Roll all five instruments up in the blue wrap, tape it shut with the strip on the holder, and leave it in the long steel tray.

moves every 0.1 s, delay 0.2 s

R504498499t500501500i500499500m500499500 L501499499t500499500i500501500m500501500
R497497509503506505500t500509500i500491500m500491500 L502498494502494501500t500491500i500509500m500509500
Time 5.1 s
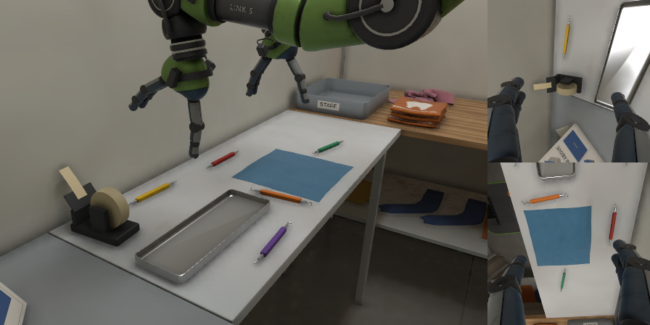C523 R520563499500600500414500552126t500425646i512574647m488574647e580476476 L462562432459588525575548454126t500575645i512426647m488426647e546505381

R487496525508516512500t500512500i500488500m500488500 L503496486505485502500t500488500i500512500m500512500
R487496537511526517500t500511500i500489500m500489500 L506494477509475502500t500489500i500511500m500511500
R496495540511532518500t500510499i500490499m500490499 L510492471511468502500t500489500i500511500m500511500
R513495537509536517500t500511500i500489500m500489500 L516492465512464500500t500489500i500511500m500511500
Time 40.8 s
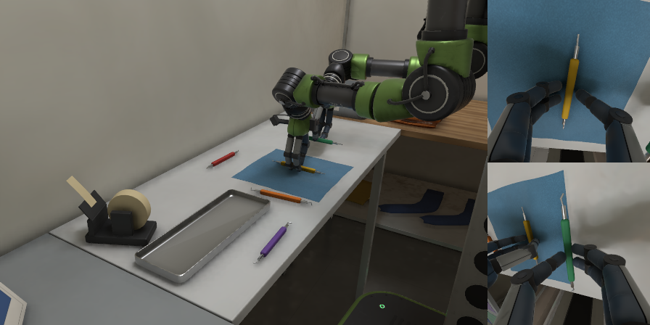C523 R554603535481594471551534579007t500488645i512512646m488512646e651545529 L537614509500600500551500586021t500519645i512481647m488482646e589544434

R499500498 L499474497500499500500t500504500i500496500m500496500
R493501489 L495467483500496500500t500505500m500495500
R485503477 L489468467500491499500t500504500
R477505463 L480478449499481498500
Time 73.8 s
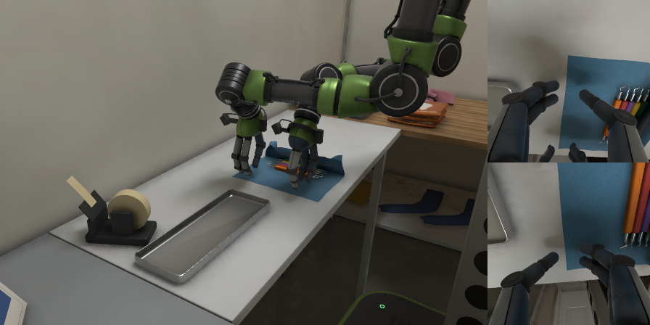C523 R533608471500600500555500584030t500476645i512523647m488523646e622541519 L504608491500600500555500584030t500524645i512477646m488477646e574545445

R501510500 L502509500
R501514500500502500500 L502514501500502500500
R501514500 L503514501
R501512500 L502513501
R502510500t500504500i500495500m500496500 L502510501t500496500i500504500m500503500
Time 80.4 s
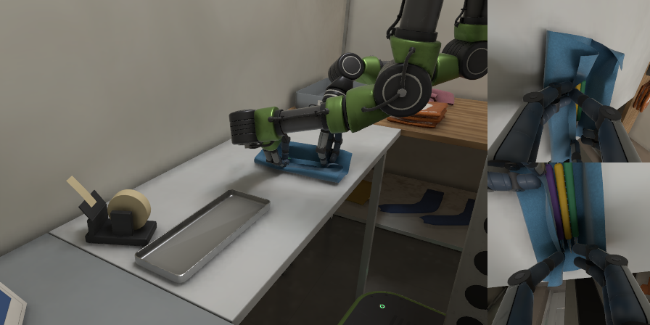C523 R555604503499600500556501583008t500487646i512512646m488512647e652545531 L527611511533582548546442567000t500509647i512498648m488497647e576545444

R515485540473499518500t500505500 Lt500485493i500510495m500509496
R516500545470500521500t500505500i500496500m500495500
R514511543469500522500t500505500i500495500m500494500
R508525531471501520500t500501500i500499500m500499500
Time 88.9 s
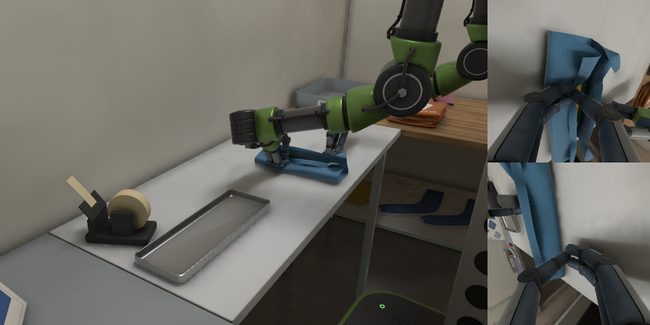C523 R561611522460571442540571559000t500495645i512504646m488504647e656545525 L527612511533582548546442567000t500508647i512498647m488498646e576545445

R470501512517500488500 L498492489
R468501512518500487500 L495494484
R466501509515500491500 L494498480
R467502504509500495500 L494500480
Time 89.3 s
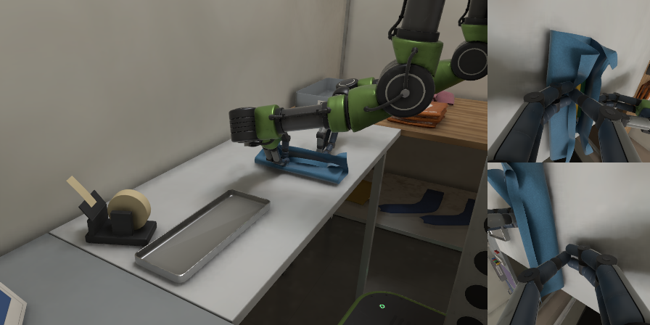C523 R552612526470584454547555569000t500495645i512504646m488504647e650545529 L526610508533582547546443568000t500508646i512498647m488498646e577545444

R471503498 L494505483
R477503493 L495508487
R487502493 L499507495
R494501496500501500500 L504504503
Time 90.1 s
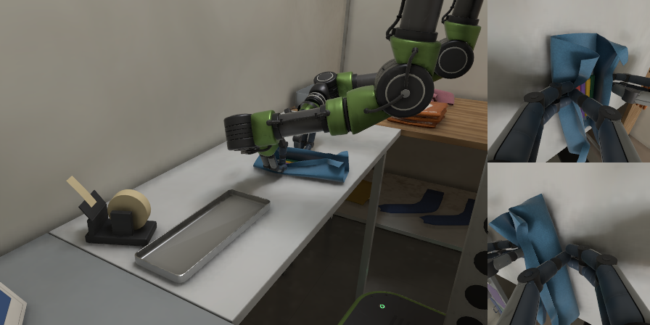C523 R540613525474588461550547573000t500495645i512504646m488504647e641545533 L525612504533582547546443568000t500508646i512498647m488498646e576545444

Rt500504499i500498499m500495499 L508499511
Rt500508497i500495498m500492498 L508500511
Rt500511495i500492496m500490496 L509500510
Rt500511495 L508500510
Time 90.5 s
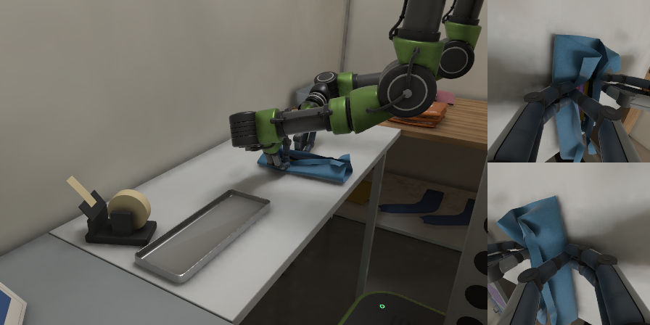C523 R540613526474588461550547573000t500495645i512504646m488504647e641545533 L527612507533582547546443568000t500508646i512498647m488498646e577545444

L509500511
L508501511
L506502508
L504502504
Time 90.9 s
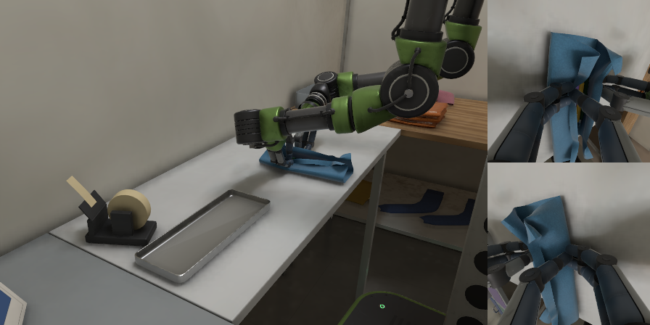C523 R540613526474588461550547573000t500497645i512504646m488503647e641545533 L530611511532582547546443568000t500508646i512498647m488498646e578545443

hold
hold
hold
L502502500
R501500500
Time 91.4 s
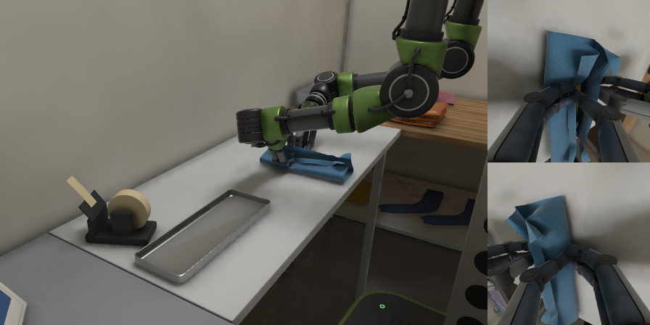C523 R540613526474588461550547573000t500498645i512504646m488503647e641545533 L530612512532582547546443568000t500508646i512498647m488498646e579545443

R507500499498500502500
R513499497496500503500 L502501500
R517500492495500504500 L502498500
R515500489495500504500 L503496501
R510500491 L503495503
R505499495498500501500 L504495504
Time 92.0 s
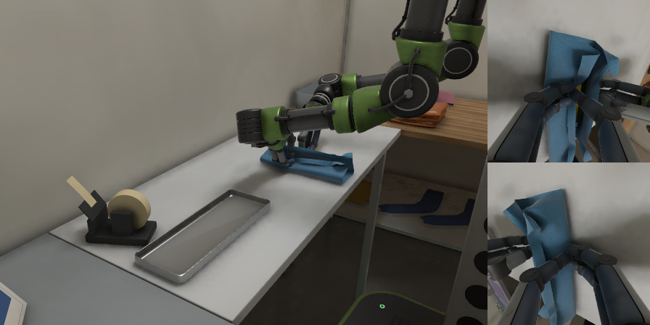C523 R543613525471586458549551571000t500497645i512504646m488503647e644545532 L531611512533582547546443568000t500508646i512498647m488498646e579545443

L505496506
L506498508
L506500509
L506501508
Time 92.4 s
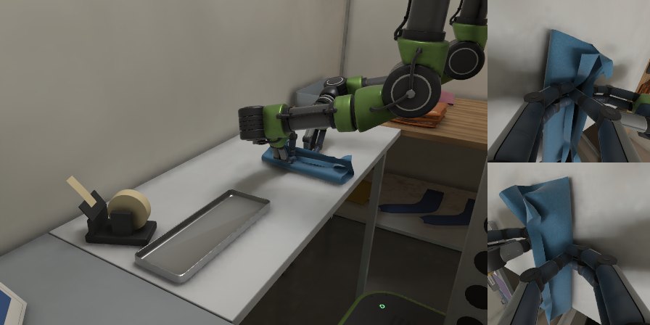C523 R545613522469584455548554569000t500497645i512504646m488503647e646545531 L532610514533582547546443568000t500508646i512498647m488498646e580545443

L505503506
L504504503
R500500500 L502505502
L501504501
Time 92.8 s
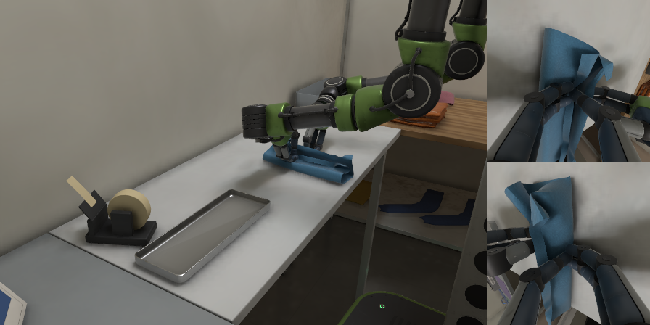C523 R545613522470584455548554569000t500497645i512504646m488503647e646545531 L534610517533582547546443568000t500508646i512498647m488498646e580545443

hold
hold
R510497500499501501500
R520495501497502503500
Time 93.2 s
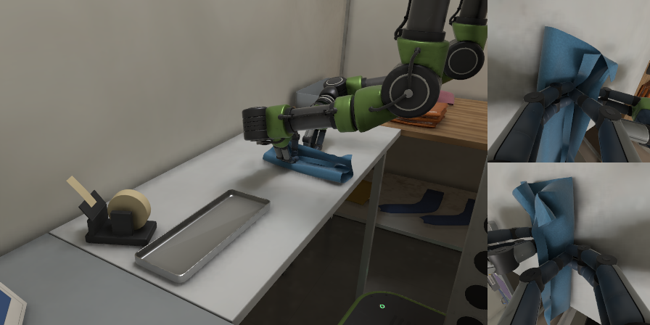C523 R545613522470584455548554569000t500497645i512504646m488503647e646545531 L534612517533582547546443568000t500508646i512498647m488498646e580545443

R529494500495504504500
R532494498494505505500
R532494494493506505500
R531494490493506506500
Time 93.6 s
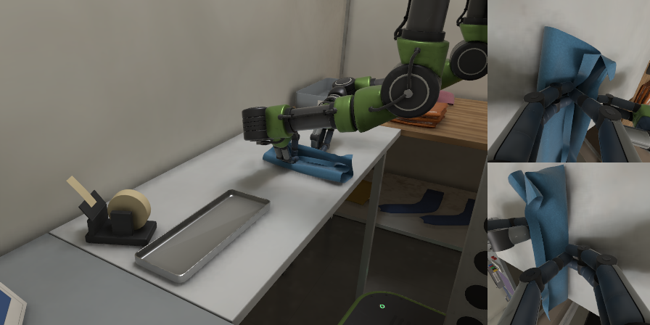C523 R553611522464581453548559565000t500497645i512504646m488503647e655545527 L534612517533582547546443568000t500508646i512498647m488498646e580545443

R526494486493505505500t500499500i500499500m500500499
R520494483495504504500
R508492483498503502500
R498492484500501500500i500499500
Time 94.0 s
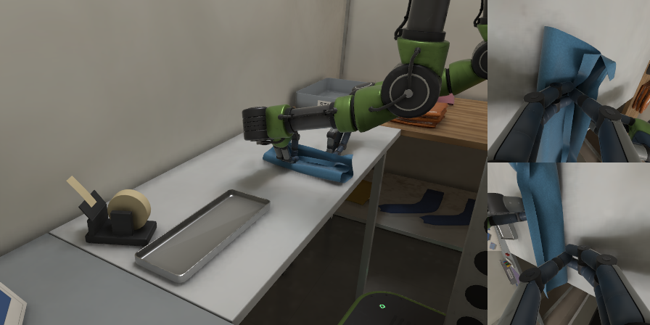C523 R562609519457575449548566557000t500496645i512504646m488504647e663544522 L534612517533582547546443568000t500508646i512498647m488498646e580545443

R491491486502500498500
R489493486503500497500
R488494486504500497500i500499499
R488497485505500496500
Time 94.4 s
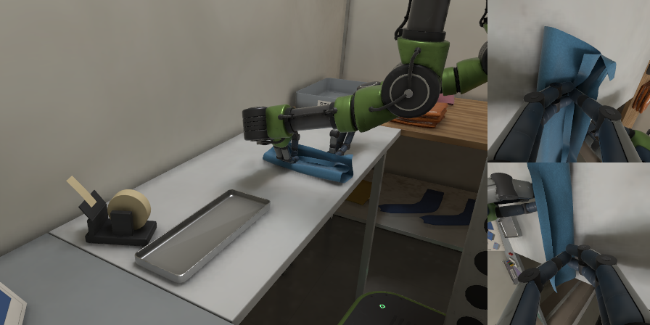C523 R561607513457575450549566557000t500495645i512504647m488504647e668543522 L534612517533582547546443568000t500508646i512498647m488498646e580545443

R488500486505500496500
R488503486505500496500t500502499
R489506487504500496500t500507497i500495498m500493498
R491509488504500496500t500511495i500492496m500490496
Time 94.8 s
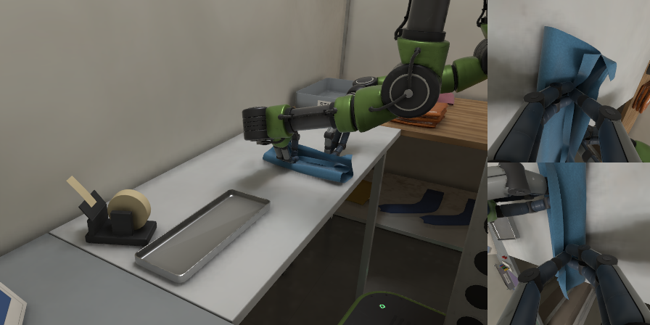C523 R557606508461580455553560560000t500495645i512504646m488504647e667543525 L534612517533582547546443568000t500508646i512498647m488498646e580545443

R493513490504500497500m500490496
R494514493503500498500
R497511496i500493497
R499506498501500499500
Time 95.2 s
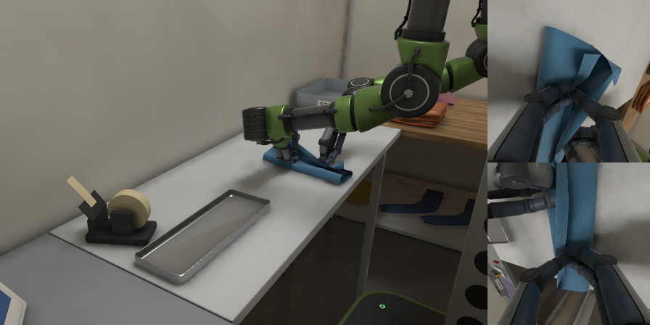C523 R553610504465584459555554564000t500497644i512503646m488502646e663544528 L534612517533582547546443568000t500508646i512498647m488498646e580545443

hold
hold
hold
L501500499t500487494i500507496m500506497
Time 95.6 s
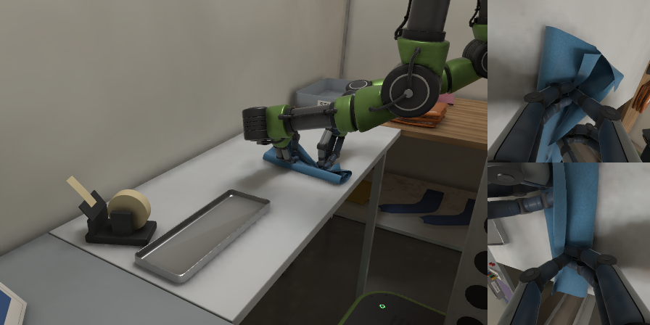C523 R553612504465585460556553564000t500497644i512502645m488501646e663544529 L534612517533582547546443568000t500508646i512498647m488498646e580545443

L501498499t500496497i500499498m500498499
L501497499t500506498i500489499m500489500
L501496500t500509499i500486500m500486500
L501495500t500511500i500485500m500486501
L500494499t500506501i500488501m500488501
L500490498i500491501m500490502
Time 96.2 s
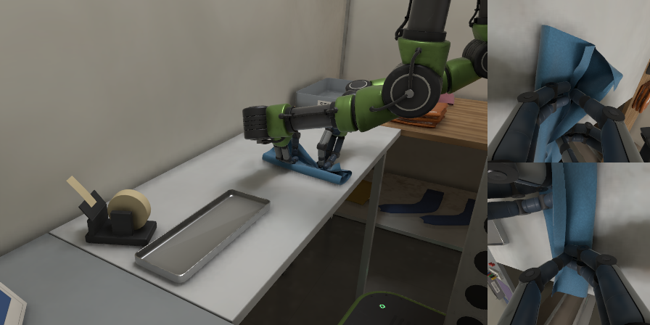C523 R553612504465585460556553564000t500497645i512502645m488501646e663544529 L534611517533582547546443568003t500512645i512492646m488492645e580545443

L499484497i500494501m500492501
L498479497t500499500m500497501
L497475496t500498499i500501500m500501500
L494467492t500499500i500501500
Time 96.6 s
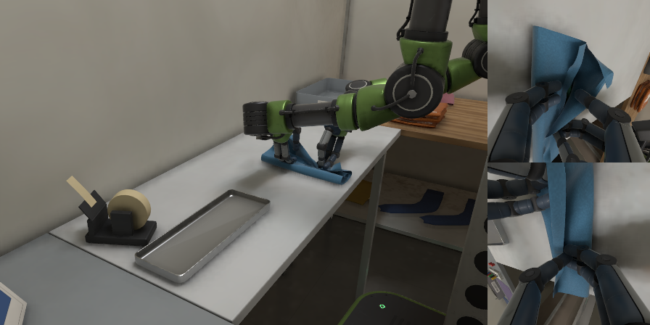C523 R553612504465585460556553564000t500497645i512502645m488501646e662544529 L534608517532582547546443568021t500518646i512480646m488480647e581545442

L488460486500499500500t500503500i500501500m500501500
L475460475499496500500t500505500i500499500m500499500
L461465464497491501500t500505500
L451475456494484501500
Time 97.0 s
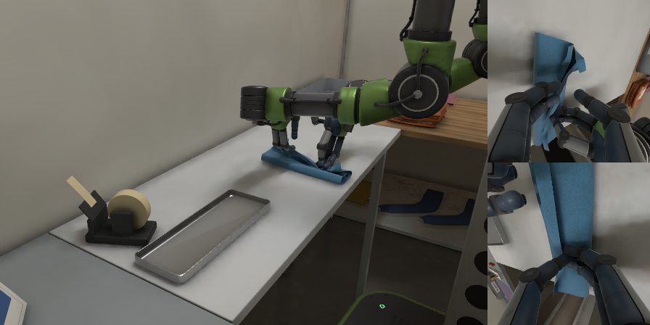C523 R553612504465585460556553564000t500497645i512502645m488501646e662544529 L531597514532582547546443568020t500517645i512481646m488480647e583545442

L446483453492476501500i500499500
L444488451489469501500
L443489451487464500500
L443489451485461498500
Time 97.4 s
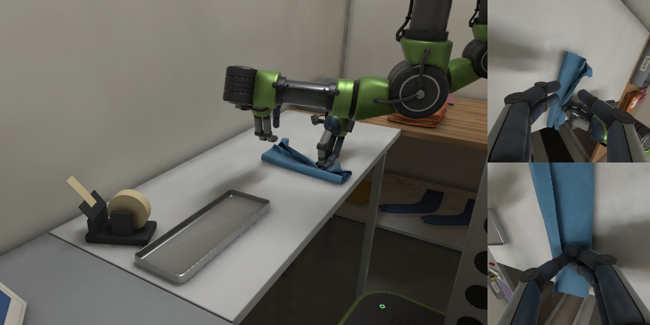C523 R553612504465585460556553564000t500497645i512502645m488501646e662544529 L513586498521586547531448580026t500522645i512479647m488479647e581545443

L444490452485459497500
L444490453485457495500
L445490454486456493500
L445490455487456492500
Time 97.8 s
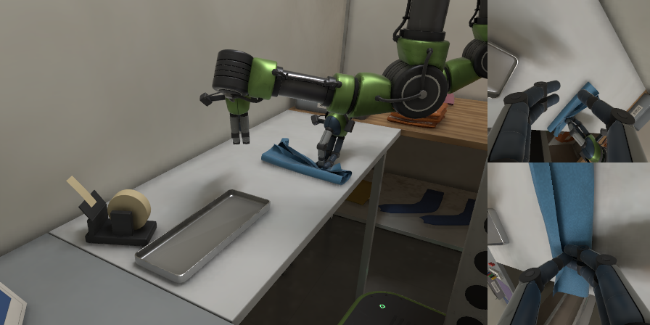C523 R553612504465585460556553564000t500497645i512502645m488501646e662544529 L495583483506592539494461592026t500522645i512479647m488479647e579545443

L445490455488456490500
L444490454490456489500
L442489453492456488500
L441489452494458487500
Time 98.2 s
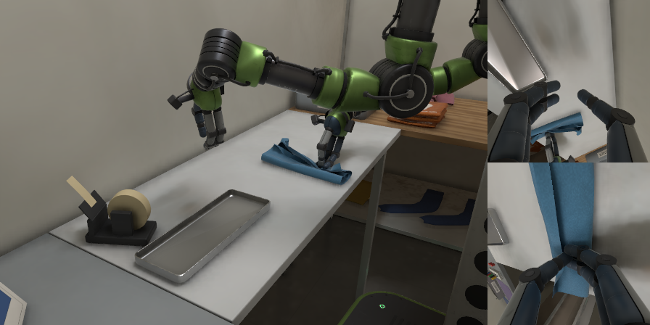C523 R553612504465585460556553564000t500497645i512502645m488501646e662544529 L473580465499597523439481577026t500522645i512479647m488479647e567544442

L440489451495460487500
L440489450497463488500
L440489450498467489500
L441489450499474492500
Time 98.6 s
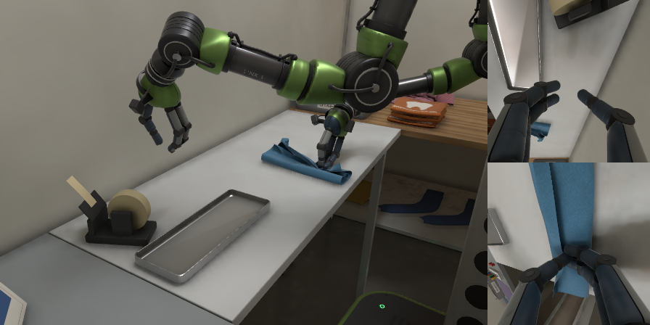C523 R553612504465585460556553564000t500497645i512502645m488501646e663544529 L453576448506598518407498538026t500522645i512479647m488479647e547539439

L441490452500481495500
L441498459500489497500
L442507469
L452514482
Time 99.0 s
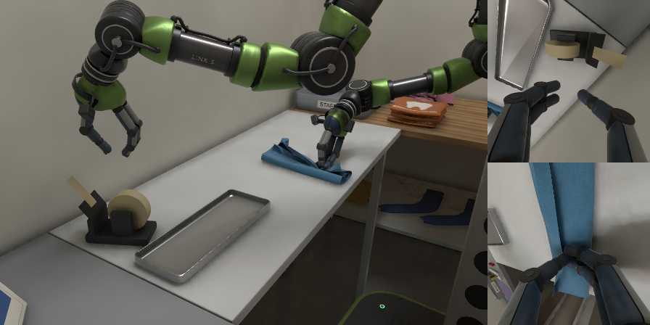C523 R553612504465585460556553564000t500497645i512502645m488501646e663544529 L432573431510597521401508509026t500522645i512479647m488479647e525527433

L464516493
L480512499
hold
hold
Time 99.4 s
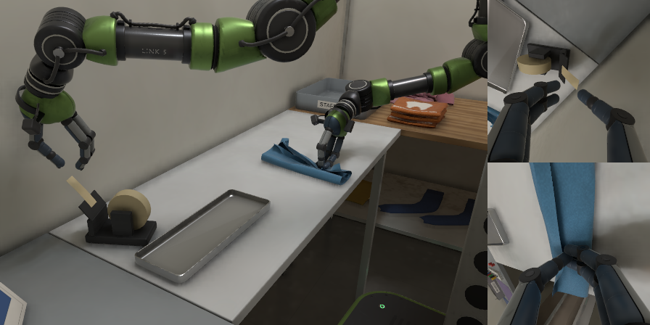C523 R553612504465585460556553564000t500497645i512502645m488501646e663544529 L416577424511597521401510506026t500522645i512479647m488479647e513516429

hold
L501499501499500501500
L501499501
hold
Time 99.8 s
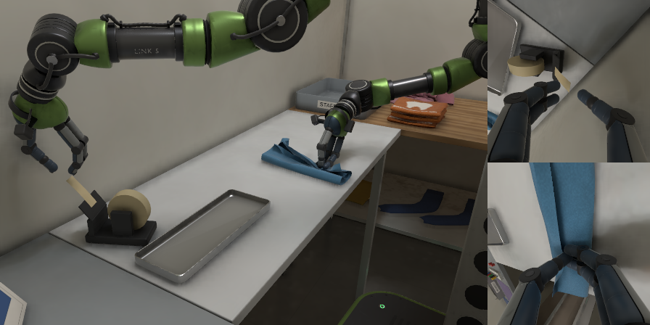C523 R553612504465585460556553564000t500497645i512502645m488501646e663544529 L414579425510597520401509506026t500522645i512479647m488479647e510513429

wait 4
L502498500
hold
hold
hold
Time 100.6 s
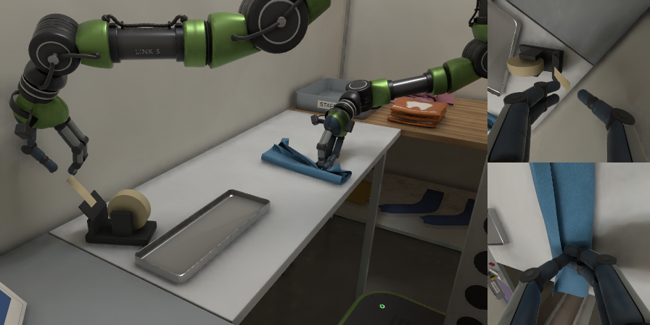C523 R553612504465585460556553564000t500497645i512502645m488501646e663544529 L414579425510598520401509506026t500522645i512479647m488479647e511514429

hold
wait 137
L502500501
L502505502
L503511503500501500500
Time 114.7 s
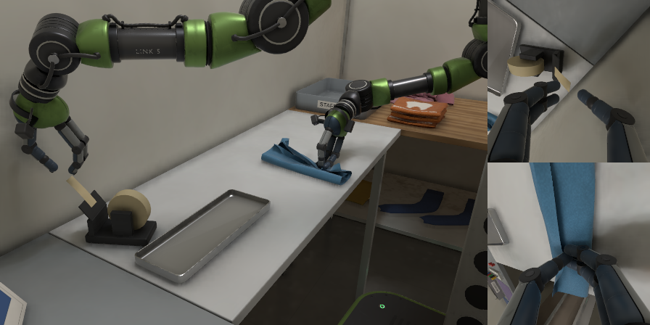C523 R553612504465585460556553564000t500497645i512502645m488501646e663544529 L414579425510598520401509506026t500522645i512479647m488479647e511514429

L503515504
L503517505
L503516505500501500500
L503514504t500496500i500504500m500505500
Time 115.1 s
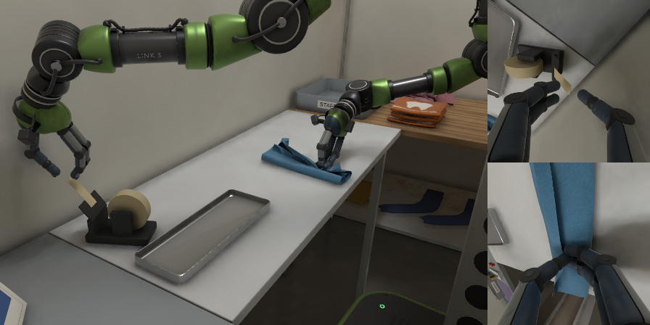C523 R553612504465585460556553564000t500497645i512502645m488501646e663544529 L415583426510598520401509507026t500522645i512479647m488479647e511514430

L502509502t500495500i500505500m500506500
L502504501i500505500
Lt500495500i500505500m500506500
Lt500495500i500505500m500506500
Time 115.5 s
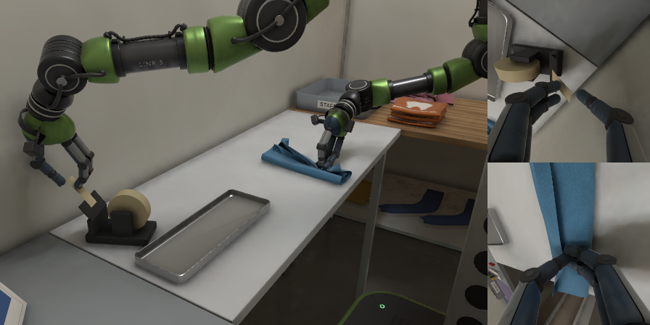C523 R553612504465585460556553564000t500497645i512502645m488501646e663544529 L415588427511597520401509508020t500519645i512481647m488482647e510513430

Lt500495500i500505500m500506500
Lt500495500i500505500m500506500
Lt500495500i500505500m500506499
Lt500495500i500505500m500506499
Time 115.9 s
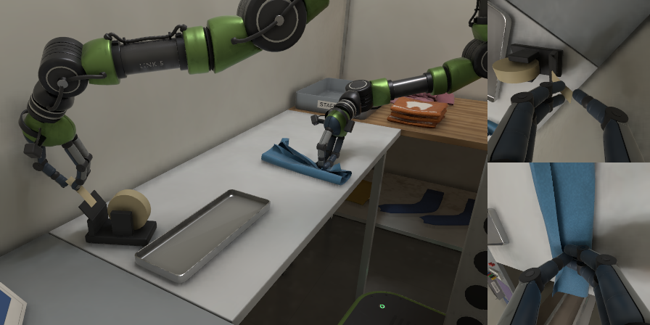C523 R553612504465585460556553564000t500497645i512502645m488501646e663544529 L415588427510598520401509508009t500514645i512487647m488488647e510513430

Lt500495500i500505500m500506500
Lt500495500i500505500m500505500
Lt500495500i500506500m500505500
Lt500493499i500506499m500505499
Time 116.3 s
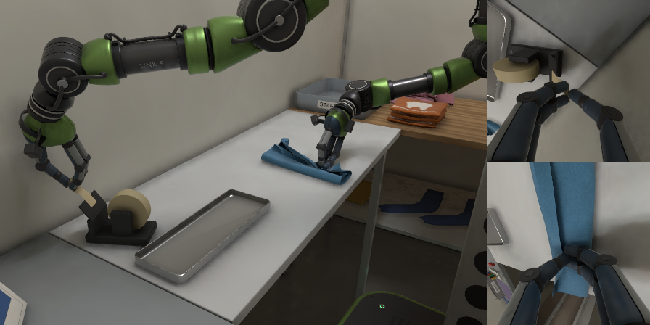C523 R553612504465585460556553564000t500497645i512502645m488501646e663544529 L415588427510597520401509508000t500508646i512492647m488495647e510513430

Lt500496498i500504498m500504498
Lt500491496i500507497m500508497
Lt500487493i500510495m500511495
L501498500t500486493i500511495m500512495
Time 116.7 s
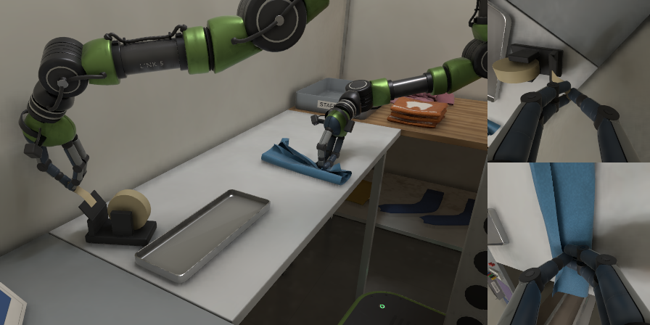C523 R553612504465585460556553564000t500497645i512502645m488501646e663544529 L415588427510597520401509508000t500507646i512495647m488496648e510513430

hold
L502497500
L507494499
L513491499
L518490498
L520490498
L518489498
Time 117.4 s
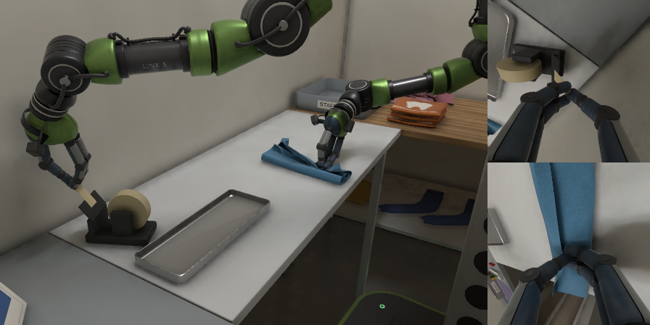C523 R553612504465585460556553564000t500497645i512502645m488501646e663544529 L418586427510598520401509508000t500506646i512495647m488497647e515518431

L515487499
L510484499500501500500
L505480500
L500480501
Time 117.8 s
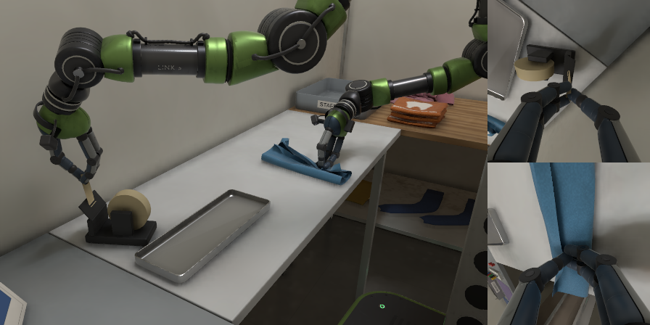C523 R553612504465585460556553564000t500497645i512502645m488501646e663544529 L423583426510598520401509508000t500506646i512496647m488497648e520523431

L497482503
L506488510500505499500
L519495519500512498500
L535499530499526497500
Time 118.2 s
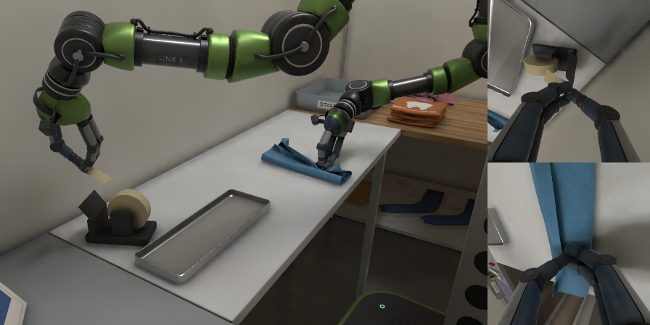C523 R553612504465585460556553564000t500497645i512502645m488501646e663544529 L423577426510598520401508508000t500506646i512497647m488497648e520523431

L544500537497539497500
L547500540495549499500
L546500540493553501500
L543500537491554502500
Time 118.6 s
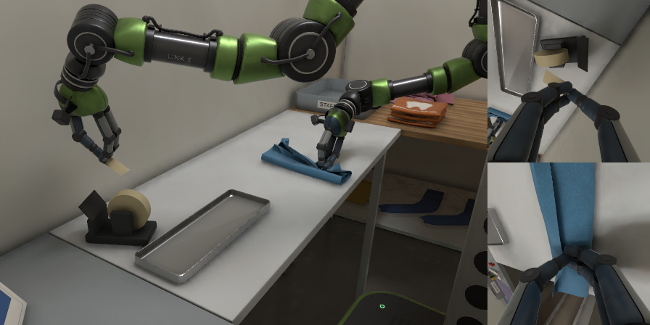C523 R553612504465585460556553564000t500497645i512502645m488501646e663544529 L433576435517598514407511534000t500506646i512497647m488497648e525527434

L541500535489555503500
L539500533488555505500
L538500532487554506500
L537500530486553507500
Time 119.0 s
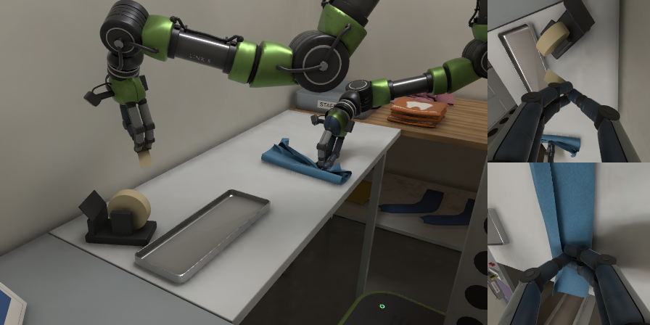C523 R553612504465585460556553564000t500497645i512502645m488501646e663544529 L448576448517598491445516582000t500506646i512497646m488497648e533533441

L537501529486553509500
L536501528485552511500
L536501527485552512500
L535501526485551514500
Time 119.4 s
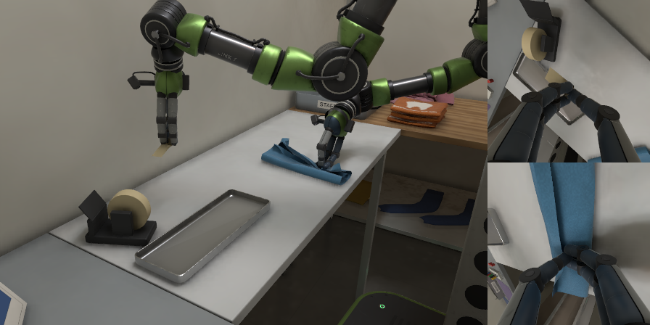C523 R553612504465585460556553564000t500497645i512502645m488501646e663544529 L462577459490595469511532594000t500506646i512497646m488497648e550540448

L535501525485551516500
L535501524486551517500
L534501523486551516500
L533501523485551514500
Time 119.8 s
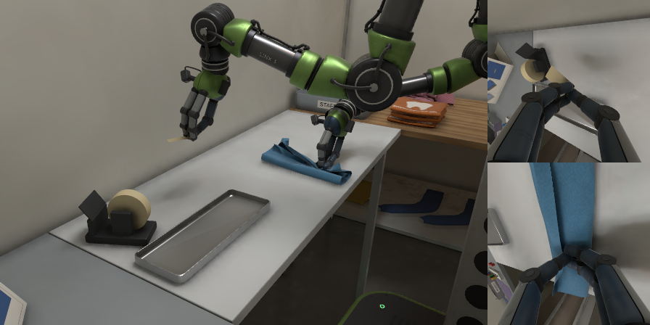C523 R553612504465585460556553564000t500497645i512502645m488501646e663544529 L473577468453583470555554564000t500506646i512498646m488497647e571545446

L532502523485551512500
L532502523485551510500
L532501522485552508500
L532501522486553507500
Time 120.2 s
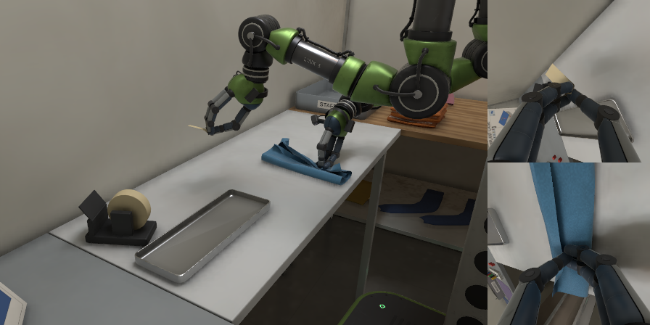C523 R553612504465585460556553564000t500497645i512502645m488501646e662544529 L483577476430571491568570519000t500506646i512498646m488497647e585545441

L532500523488553506500
L532500524490554505500
L531500524491554504500
L532501525493555503500
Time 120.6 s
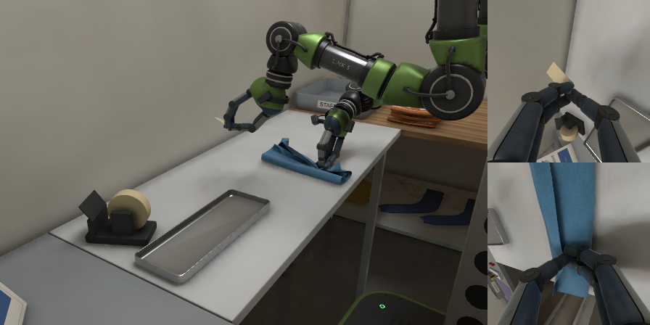C523 R553612504465585460556553564000t500497645i512502645m488501646e662544529 L495577486431565531553575460000t500505646i512498646m488497647e598543432

L533501526495555501500
L534501527497555499500
L536503528498556497500
L541509526499556495500
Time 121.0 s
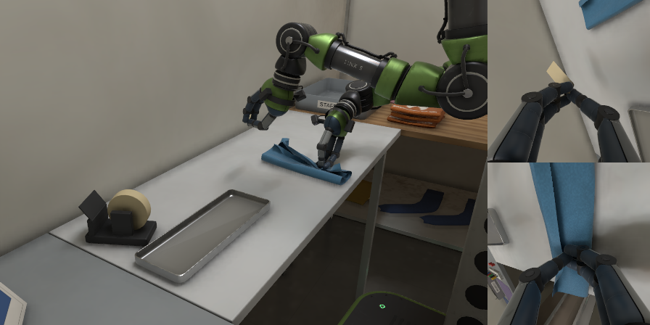C523 R553612504465585460556553564000t500497645i512502645m488501646e662544529 L507578496461567563512571431000t500505646i512498646m488498647e600542432

L546515523500555493500
L550522516502550492500
L550527510502543493500
L545526504502528496500
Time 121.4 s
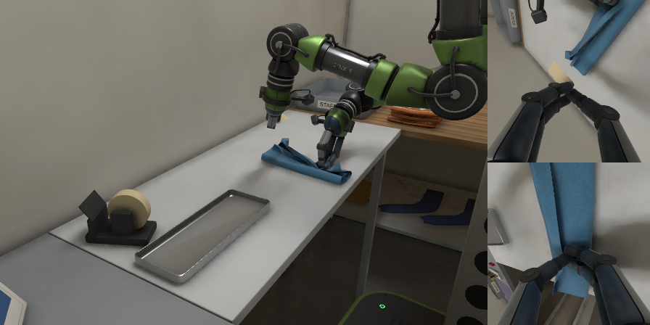C523 R553612504465585460556553564000t500497645i512502645m488501646e662544529 L523581505512569571471571436000t500505646i512498646m488498647e594544434

L536521501501514498500
L523513500
hold
hold
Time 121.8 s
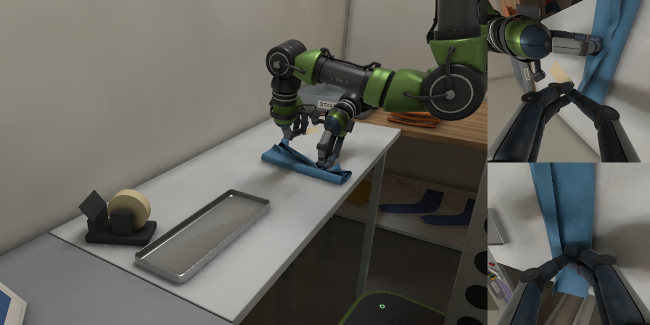C523 R553612504465585460556553564000t500497645i512502645m488501646e662544529 L537589507538566565456574450000t500505646i512498646m488498647e596543432

hold
hold
hold
L500500499
